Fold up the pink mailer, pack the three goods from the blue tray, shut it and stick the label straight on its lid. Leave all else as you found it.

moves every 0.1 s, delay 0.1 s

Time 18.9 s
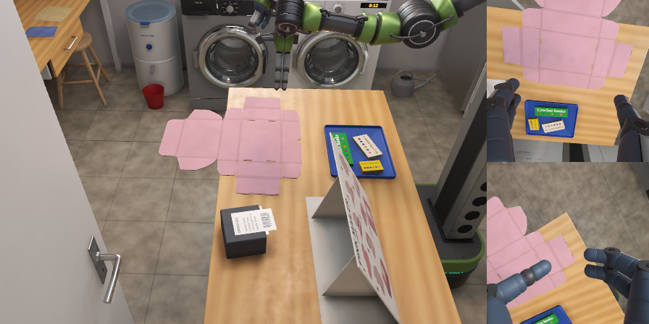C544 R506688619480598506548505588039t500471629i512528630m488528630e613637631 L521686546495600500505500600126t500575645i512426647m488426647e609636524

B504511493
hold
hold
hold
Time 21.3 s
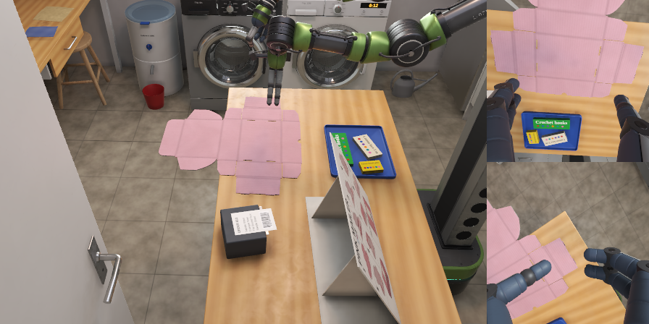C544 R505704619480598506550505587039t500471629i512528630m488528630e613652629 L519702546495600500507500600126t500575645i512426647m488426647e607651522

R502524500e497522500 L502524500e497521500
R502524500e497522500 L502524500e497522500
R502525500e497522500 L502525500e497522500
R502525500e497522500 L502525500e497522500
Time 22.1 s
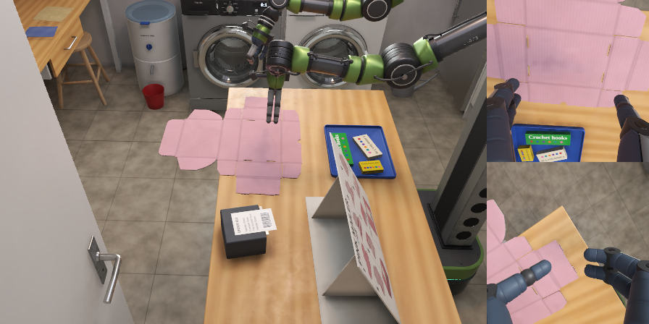C544 R506721619480598506550505587039t500471629i512528630m488528630e613670629 L519720546495600500507500600126t500575645i512426647m488426647e607669522

R501524500e497520500 L501524499e497521500
R501524500e497521500 L501524499e497522500
R502525500e497522500 L502525500e497522500
R502524499e497522500 L502524500e497522500
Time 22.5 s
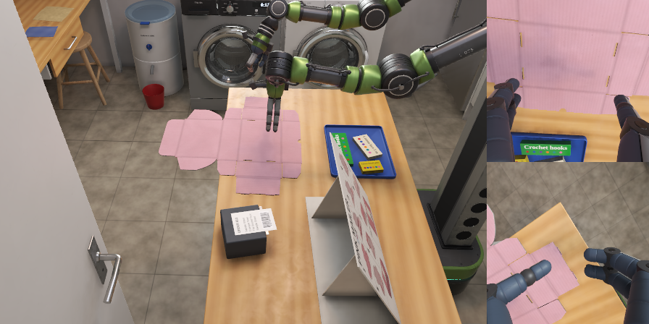C544 R506730620480598506550505587039t500471629i512528630m488528630e613679629 L519728546495600500507500600126t500575645i512426647m488426647e607678522

R502524499e497522500 L502524500e497522500
R502521500e497522500 L502522500e497522500
R501518500e497522500 L502518500e497521500
R501512500e497515500 L501512500e497515500
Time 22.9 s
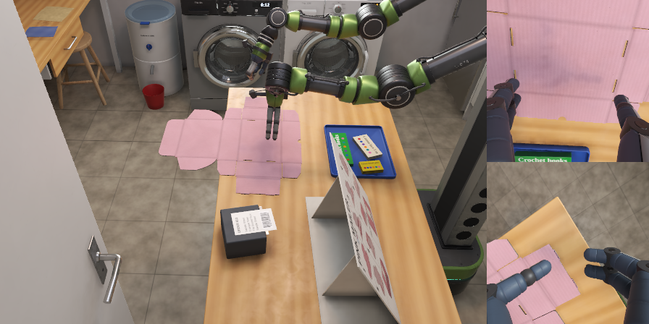C544 R506739619480598506550505587039t500471629i512528630m488528630e613688629 L519737546495600500507500600126t500575645i512426647m488426647e607687522

L501506500
R502501500
hold
hold
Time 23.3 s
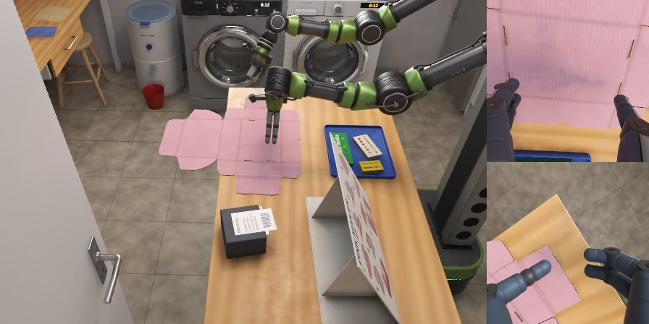C544 R506741619480598506550505587039t500471629i512528630m488528630e613691629 L519739546495600500507500600126t500575645i512426647m488426647e607689522

hold
hold
L500510499
L499520498
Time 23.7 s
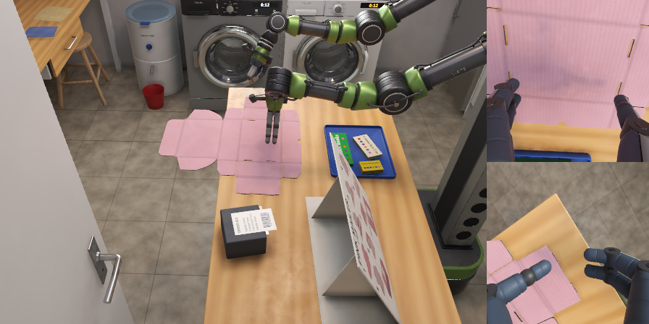C544 R506741619480598506550505587039t500471629i512528630m488528630e613690629 L519740546495600500507500600126t500575645i512426647m488426647e607689522

L499528497
L498527497
L499519498
hold
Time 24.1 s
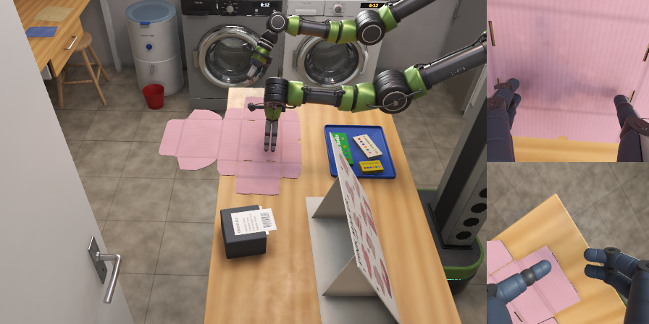C544 R506741619480598506550505587039t500471629i512528630m488528630e613690629 L517749545495600500507500600126t500575645i512426647m488426647e606687522

hold
hold
hold
L502502500
L502504500
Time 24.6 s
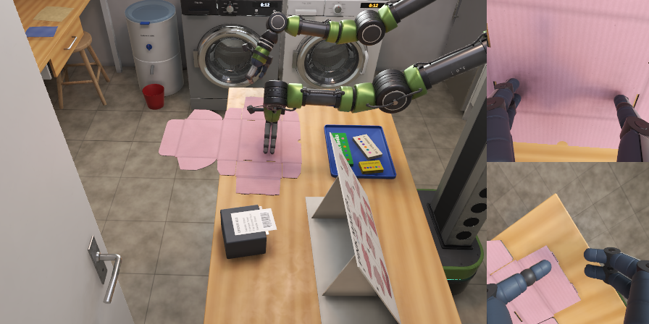C544 R506741619480598506550505587039t500471629i512528630m488528630e613691629 L517750545495600500507500600126t500575645i512426647m488426647e606687522

L502506500
L502506500
L502506500
L502499500
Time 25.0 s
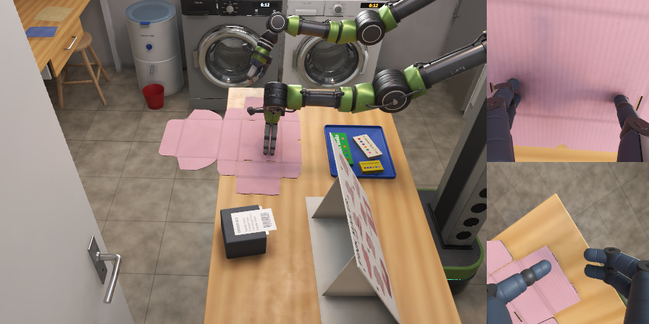C544 R506741619480598506550505587039t500471629i512528630m488528630e613690629 L517752545495600500507500600126t500575645i512426647m488425646e605687522

hold
hold
hold
hold
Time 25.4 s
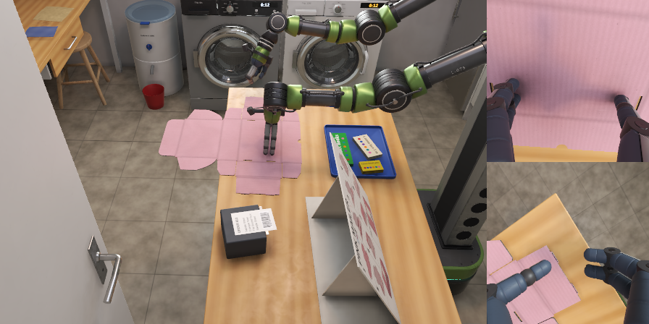C544 R506741619480598506550505587039t500471629i512528630m488528630e613690629 L517751545495600500507500600126t500575645i512426647m488425646e605687522

hold
L502502499m500501500
L502505500m500501501
L505505503
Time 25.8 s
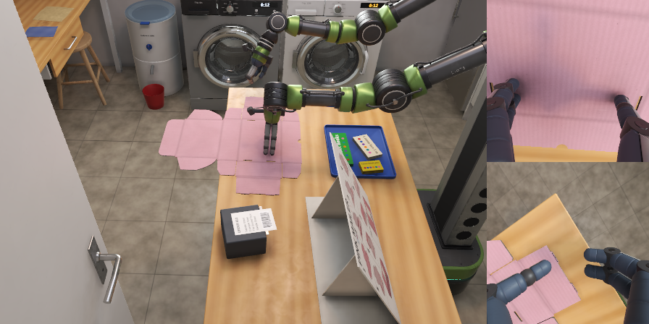C544 R506741619480598506550505587039t500471629i512528630m488528630e613690629 L517752545495600500507500600126t500576645i512426647m488425646e605687522

L508504506m500502501
L511504510t500499500
L514504514m500504501
L518504520
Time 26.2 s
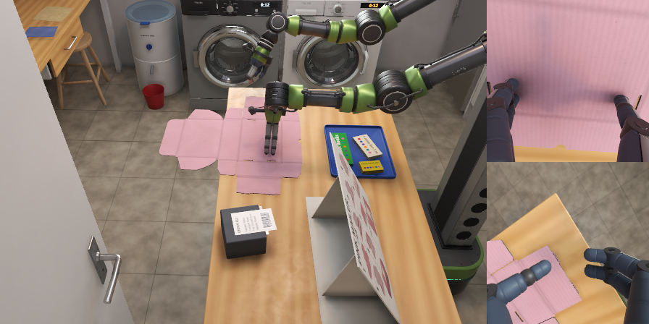C544 R506741619480598506550505587039t500471629i512528630m488528630e613690629 L519752547494600500507500600126t500575645i512425646m488423646e608690523

L523504524m500505502
L527504530t500500501i500502501m500506503
L530504534500499499500
L532504536
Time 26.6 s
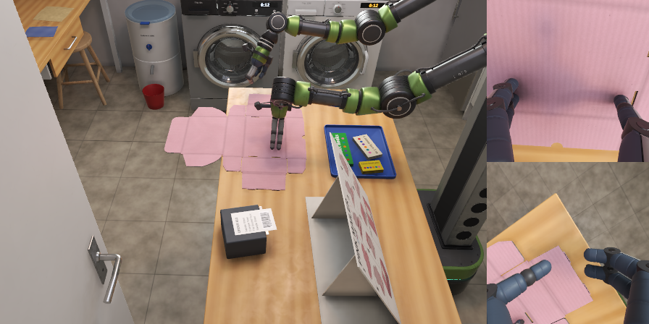C544 R506741619480598506550505587039t500471629i512528630m488528630e613690629 L526752556494600500506500600126t500575645i512425646m488424646e615698527

L532504536m500507502
L532504536
L531504534
L526504529500499500500
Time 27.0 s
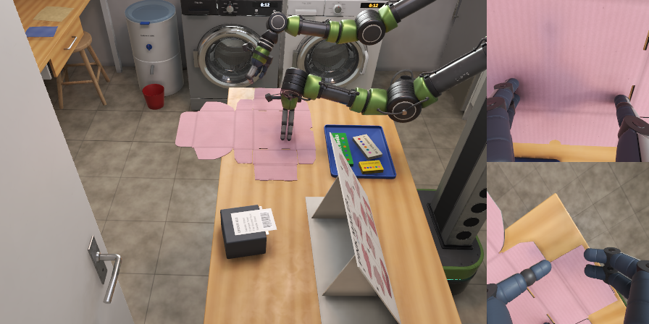C544 R506741619480598506550505587039t500471629i512528630m488528630e613690629 L536752568494600500505500600126t500576646i512425646m488425646e623705531

L520503522t500498500i500502501m500507503
L513496513
L507486505m500508503
L500472498500499500500
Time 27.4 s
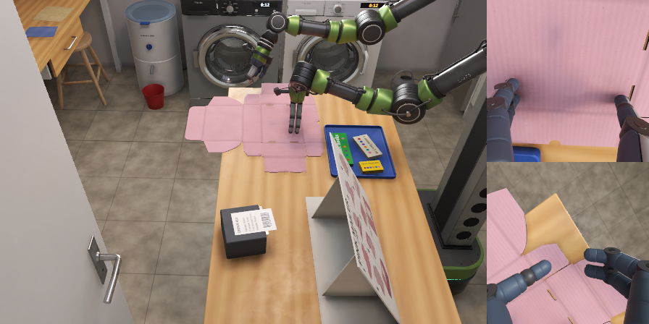C544 R506741620480598506550505587039t500471629i512528630m488528630e613690629 L542750575494600500505500600126t500574646i512427647m488429648e627707533

L493461492501497500500i500500499m500501500
L483464482501494502500t500501500m500495499
L474474472501491503500i500499499m500494498
L467486465500489504500
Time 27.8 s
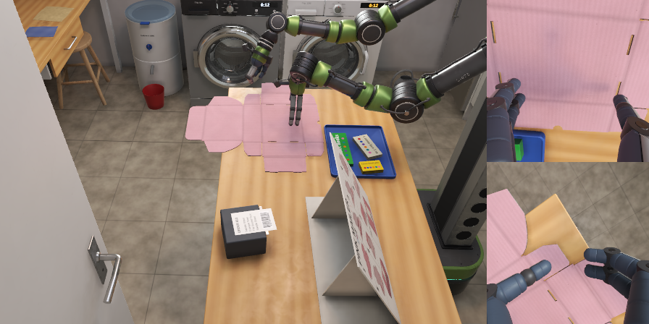C544 R506741620480598506550505587039t500471629i512528630m488528630e613690629 L538740571493600500500500600126t500575646i512427647m488429648e623705532

L464491462500488504500i500499500
L464494461500487504500
L464494461501487505500
L464494461501487505500
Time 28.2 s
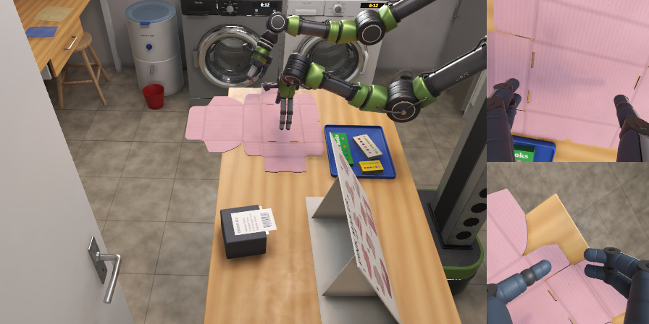C544 R506741619480598506550505587039t500471629i512528630m488528630e613690629 L525737558489599500485499599126t500575646i512426646m488426647e617700527

L464494462500487505500
L464494462500487505500
L464494462500487505500
L464494462500488505500
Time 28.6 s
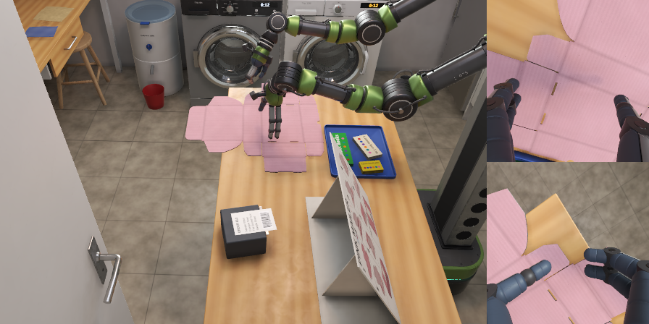C544 R506741619480598506550505587039t500471629i512528630m488528630e613690629 L512735545484599498470497595126t500575646i512426646m488426647e611694522

L466494464500488505500
L477495474500492504500
L489497487
hold
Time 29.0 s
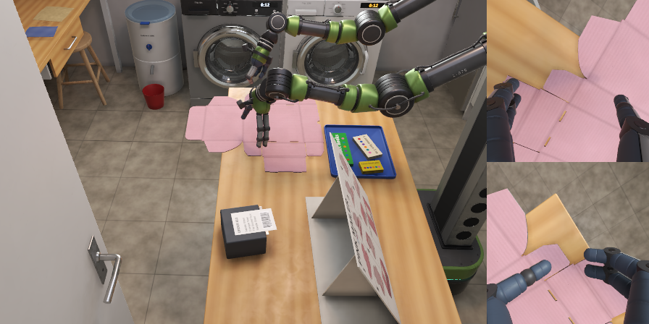C544 R506741619480598506550505587039t500471629i512528630m488528630e613691629 L501734534480598496459495591126t500575646i512426646m488426647e606688518

hold
hold
hold
hold
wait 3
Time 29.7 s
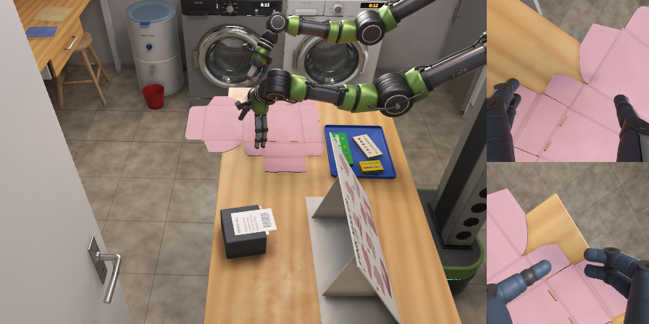C544 R506741619480598506550505587039t500471629i512528630m488528630e613691629 L500734534479598496459495591126t500575646i512426646m488426647e606688518

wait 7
R502503500e497501500 L502503500e498501500
R502509500e497507500 L502509500e498508500
R502514500e497511500 L502514500e498512500
R501511500e497509500 L501511500e498509500
hold
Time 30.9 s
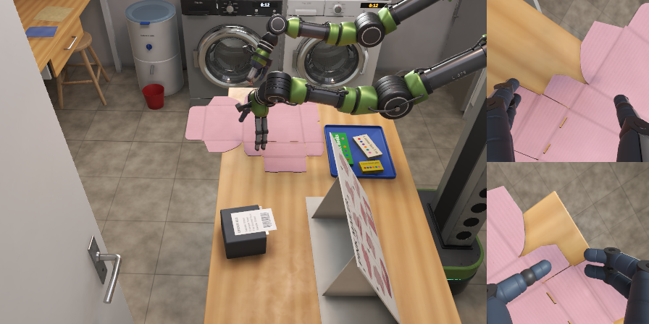C544 R506745619480598506550505587039t500471629i512528630m488528630e613694629 L501737534479598496459495591126t500575646i512426646m488426647e606692518

hold
R502499500
hold
hold
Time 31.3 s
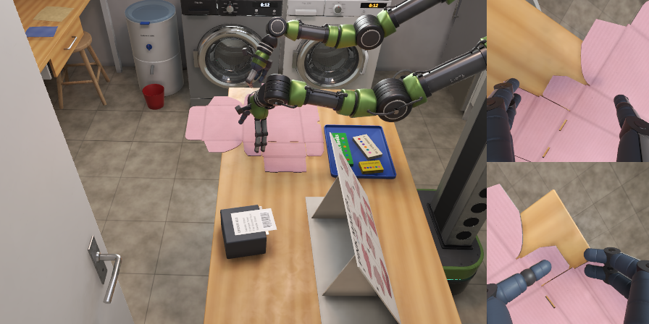C544 R506745619480598506550505587039t500471629i512528630m488528630e613695629 L500738534479598496459495591126t500575646i512426646m488426647e606692518

hold
L501501498500499500500t500496500i500505500m500504500
L501502496t500488500i500512500m500512500
L501504494i500512500m500512500
L501504494t500489500i500511500m500511500
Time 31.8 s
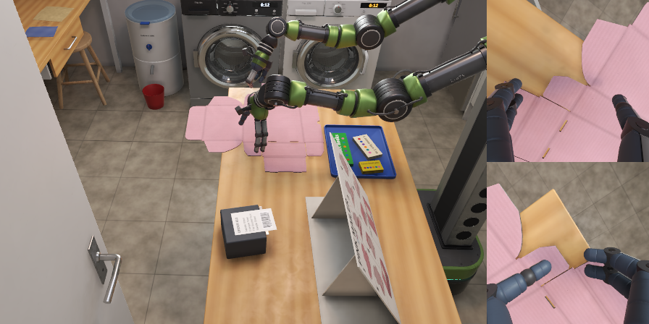C544 R506746619480598506550505587039t500471629i512528630m488528630e613695629 L500739533479598496458495591112t500565646i512437647m488436647e606692518

L501504494500499500500t500489500i500511500m500511500
L502504495t500489500i500512500m500511500
L502504495t500490500i500511500m500511500
L502504495500499500500t500490500i500511498m500511499
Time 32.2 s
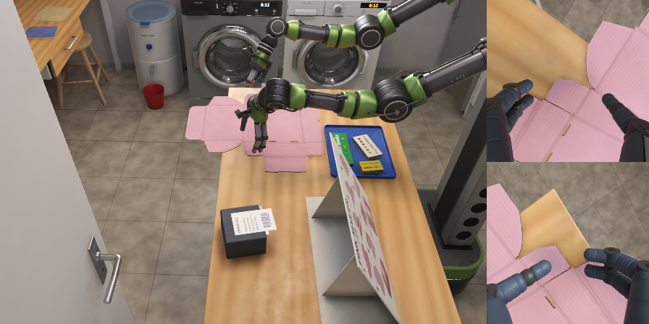C544 R506746619480598506550505587039t500471629i512528630m488528630e613695629 L500741531479598496457495590090t500554646i512448647m488447647e606693517

L501504494t500489496i500512493m500511494
L501505495t500489492i500512488m500512489
L501505495t500488486i500512486m500513485
L501505495500499501500t500488487i500510490m500511489
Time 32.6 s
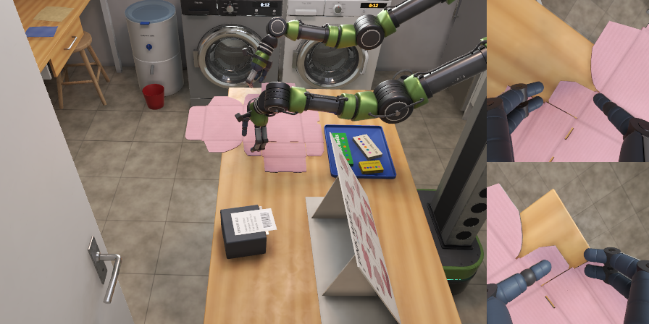C544 R506746619480598506550505587039t500471629i512528630m488528630e613695629 L500743529479598496457495590060t500541641i512464638m488463639e606693516

L501505495t500490491i500504495m500503494
L501505495t500496496i500503499m500503498
L502505496t500498499
L502505497500499500500t500500499i500503499m500504499
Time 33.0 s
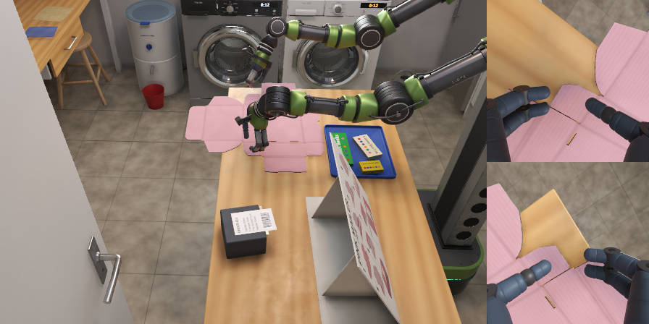C544 R506746619480598506550505587039t500471629i512528630m488528630e613695629 L500745527479598495456495590043t500530630i512471631m488470631e607693515

L502506498t500499500i500501500m500501500
L501506498
L501506499
L501506499
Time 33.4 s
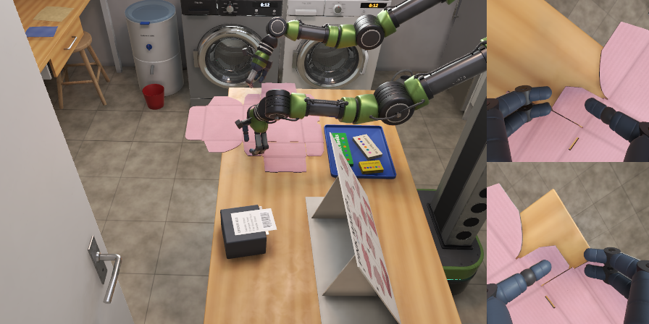C544 R506746619480598506550505587039t500471629i512528630m488528630e613695629 L500747526479598495455495589040t500529630i512472631m488472630e607693515

L502506499
L502506500
L502507500
R500500499 L502507501
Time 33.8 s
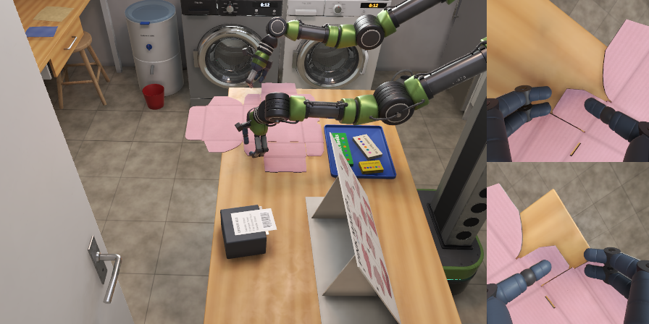C544 R506746619480598506550505587039t500471629i512528630m488528630e613695629 L500750526479598495455495589040t500529630i512472631m488472631e607693515

R492506492500499500500 L501506501
R485513484500497500500 L501506501
R487520484 L501507501
R494524490 L502508500
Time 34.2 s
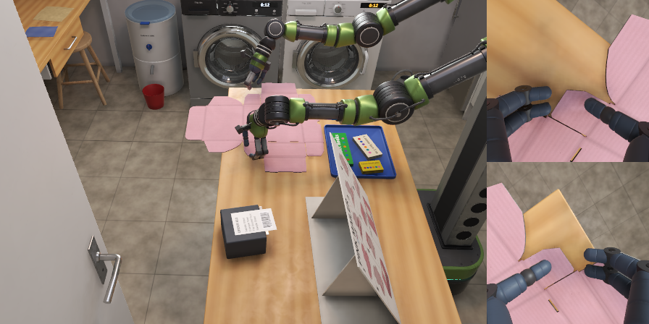C544 R502749616480598505548505588039t500471629i512528630m488528630e608688628 L500752526479598495455495589040t500529630i512472631m488472631e606693515

R500522496 L502509500
R502515500500500501500 L503510500
R503507501
Rm500501501
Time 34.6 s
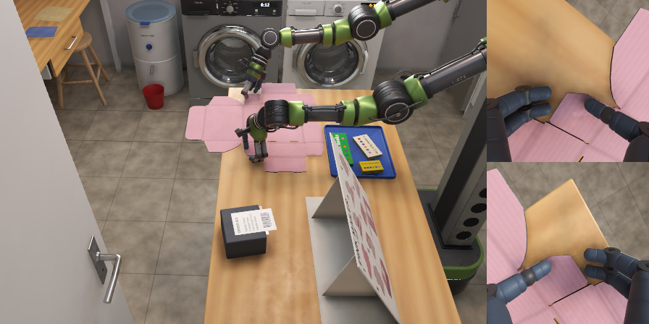C544 R501755614479598505547505588039t500471629i512528630m488527630e606684627 L500755526479598495455494589040t500529630i512472631m488472630e606692515

L502505501
hold
hold
R504503498m500502502 L501503504m500500502
R505501495t500500501 L501501508
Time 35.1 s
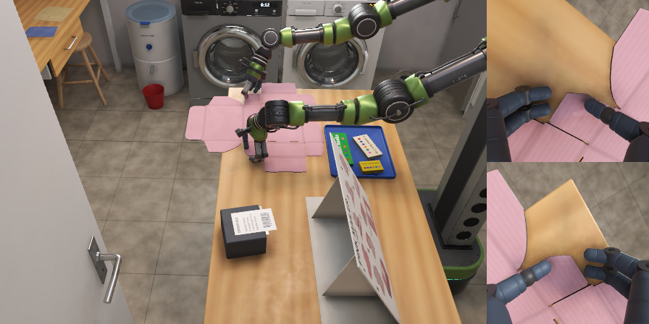C544 R501755615479598505547505588039t500471629i512528630m488527630e605684627 L500755527479598495455494589040t500529629i512472631m488472629e605691515

R505500491 L501501512
R504501489m500502502 L502501513
R503501491m500502502 L502501509m500500502
hold
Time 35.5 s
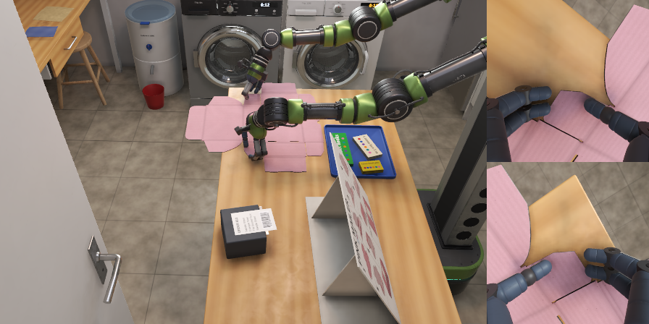C544 R501755612479598506547505588041t500471630i512528630m488531631e606685626 L499755529479598495455495589041t500529630i512472631m488469631e605691517

Rm500498501
Rm500496501 Lm500505501
Rm500495500
Rm500494500 Lm500506500
R504501497503500500500m500493500 L503501504497499500500m500507500
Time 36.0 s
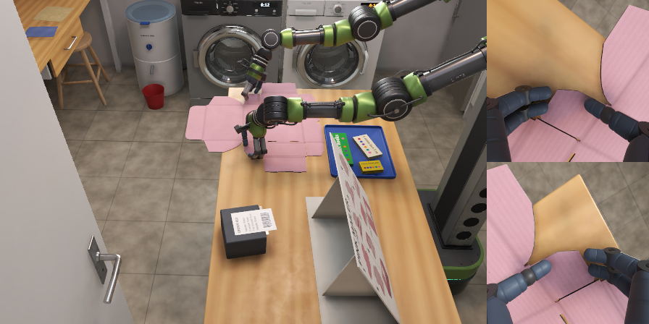C544 R501754612479598506547504588042t500471630i512528630m488532631e606685626 L499754530479598495456495589042t500529630i512472631m488468632e605691517

R504497497509500500500m500492500 L503498504491499500500m500508499
R504493496513500500500 L503494504487499500500m500508499
R503490496514501500500m500491498 L503491504487499500500m500509498
R503486495511501500500t500502499i500499500m500498499 L503486504490499500500t500499500i500501500m500502500
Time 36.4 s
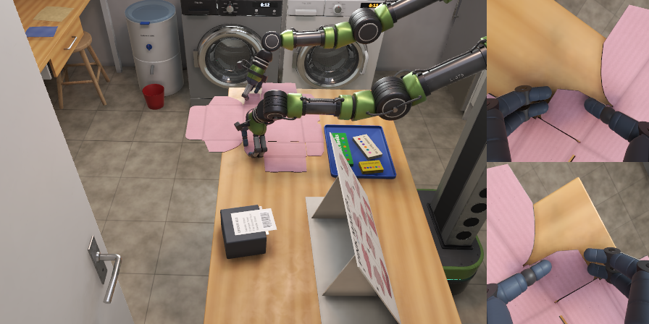C544 R501753612480596518546493588041t500471630i512528630m488532633e607686622 L499753530479596483455506589042t500529630i512472631m488469633e606692520

R503483494t500505498i500497499 L503483506494500500500t500497498i500502499
R503481492t500506498i500496499m500497499 L502480508t500494498i500504499m500502499
R503480491498500501500t500498500i500501500m500495497 L502480510502500500500t500495498m500503498
R503480489494500500500t500496501m500494497 L501480512506499500500t500503501i500498500m500505496
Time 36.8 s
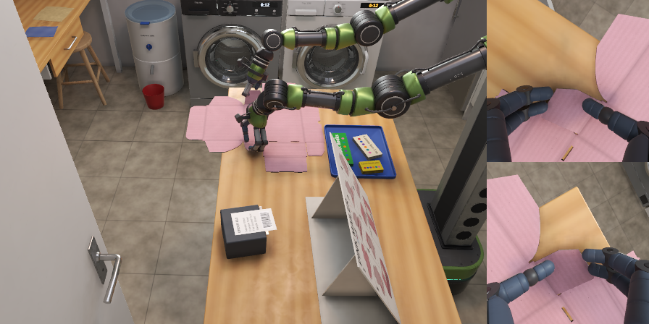C544 R501748610480595523547489588037t500475628i512525630m488533633e608687620 L499748532479595478455510589037t500524628i512475630m488466634e606692522

R503482488491500500500m500493496 L502481513509499500500m500507496
R502483490490500500500m500496498 L501483510509500500500
R501485496490500500500m500499500 L501485504510500500500m500501500
R502488503490499501500m500501501 L502489497510501501500
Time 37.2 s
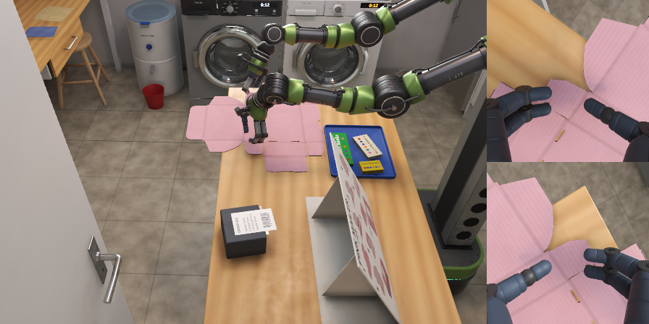C544 R501742606479597512547499588039t500471629i512527630m488527630e608688621 L499742536479597488455501589040t500529629i512472630m488473630e606692521

R502493512489498502500 L502493488511502502500
R504500518488495504500 L503500482512505504500
R504507521485492506500 L503506480515509506500
R505515520484489507500 L505516481516511507500
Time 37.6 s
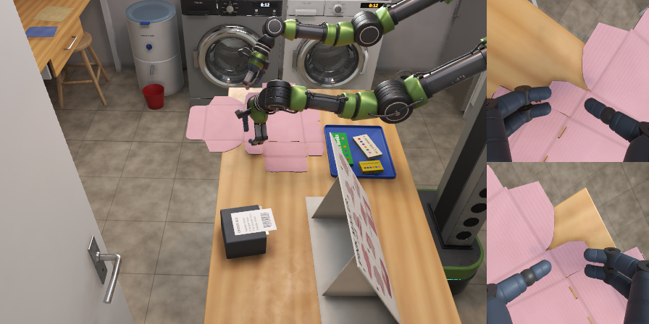C544 R502742610476597497542513590039t500471629i512528630m488528630e610691627 L500742531476597503460487591040t500529629i512472630m488472631e607694515

R504524516483488507500 L504524484517512507500
R504526507485488506500 L504525493515512506500
R504520496488490505500 L503520504512510505500
R504508486492492505500 L504508514508508505500
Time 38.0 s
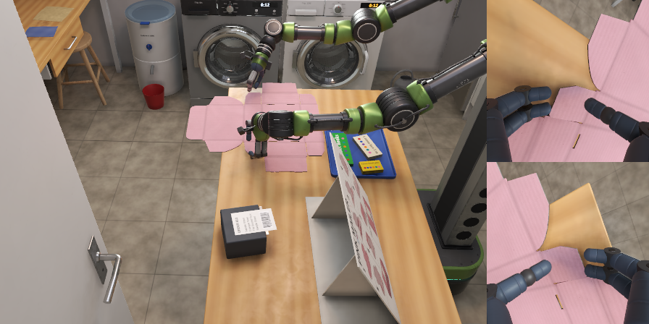C544 R502750613470593476527532591039t500471629i512528630m488528630e609690634 L500750529471592524475468591040t500529629i512472630m488472631e607693508

R505496481496493506500 L505497520505507506500
R505486478498492509500 L506486522502508509500
R506479477499491513500 L506479523501509513500
R506477478498490516500 L506476522501510516500
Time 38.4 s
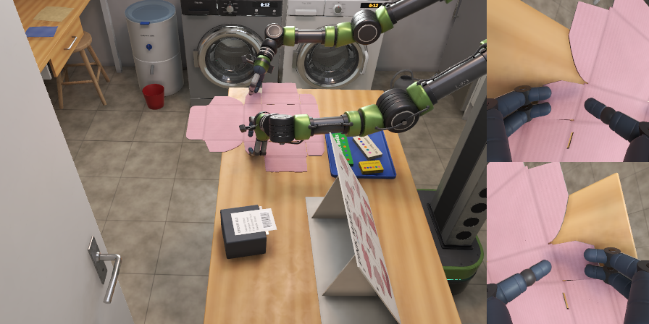C544 R503747606464588470515537591039t500471629i512528630m488528630e612694633 L501747536464588531487462592040t500529629i512472630m488472631e610697510

R507478479498488517500 L506478522503511517500
R507482479497487517500 L506482521504513517500
R506487478496485516500 L506487522504516516500
R506493476496483515500 L505492524504517516500
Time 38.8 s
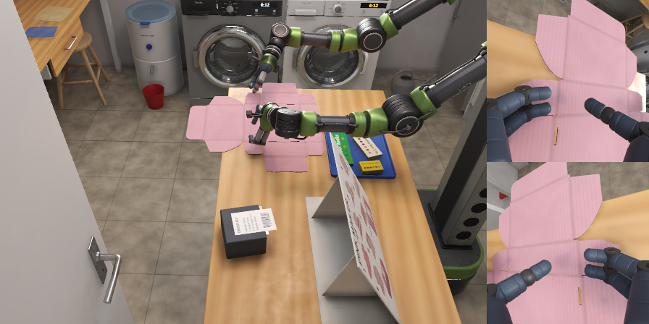C544 R505740598452579461493541591039t500471629i512528630m488528630e617700631 L503740543453578540509458591040t500529629i512472630m488472631e614702511

R506497474496482515500 L505497527504517515500
R506503472495484514500 L505504529505515514500
R505509471494488512500 L505509529506512512500
R504514472494493509500 L504514527506508509500
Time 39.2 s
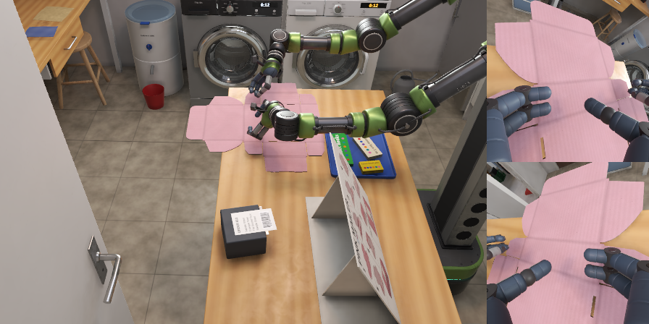C544 R506741587448566446468543584039t500471629i512528630m488528630e615698630 L504741555449566555534457584040t500529629i512472630m488472631e613701513

R504518476495495506500 L503517523505505506500
R503515483496497503500 L503515517504503503500
R502509491 L503509509
R502495497500500500500 L502495504500500500500
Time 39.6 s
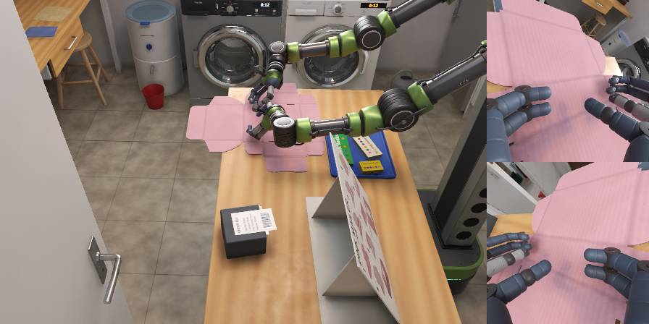C544 R506746582448562442463545581039t500471629i512528630m488528630e612694628 L504746560448562559538455580040t500529629i512472630m488472631e611699515

R502477501501501499500 L503477500499499498500
R505463506503504496500 L507463494497497496500
R511455514505507492500 L514455486495493492500
R519458522506511489500 L522459478493489489500
